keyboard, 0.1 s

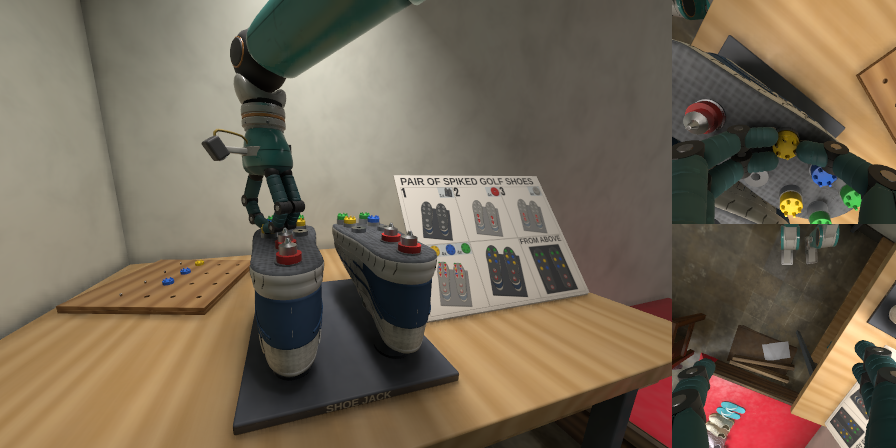R 325 -91 12, 0 100 0, -69 0 72, 126, tips 0 -75 146, 12 74 147, -12 74 147. L -102 78 339, 0 100 0, -75 0 66, 14, tips 0 19 129, 12 -13 130, -12 -12 130. Base. Head 46 11. Camera 255, 0 19 98, 100 0 0

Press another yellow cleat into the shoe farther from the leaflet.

L> a1 r2 x14
